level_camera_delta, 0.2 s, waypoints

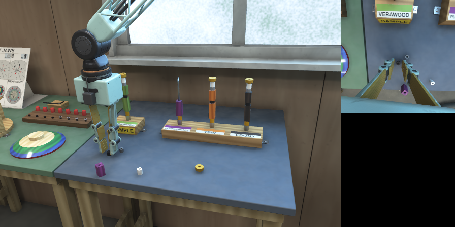R -231 481 840, 0 100 0, 92 0 -39, 30. Base. Camera 515, -2 41 91, 100 5 0

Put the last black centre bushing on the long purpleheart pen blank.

R500505500501500501480 B500500500
